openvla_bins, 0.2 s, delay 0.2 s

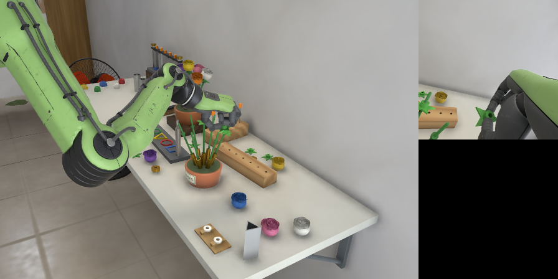R 44 -29 987, 24 74 62, 96 -29 -1, 3, tips 18 33 106, 18 58 108, 6 44 63, -10 43 56. Base. Camera 1492, 2 -89 -45

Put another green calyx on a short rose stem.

128 128 128 128 128 128 0 128 128 128 128 128 128 128 128 128 128 128 128 97 127 144
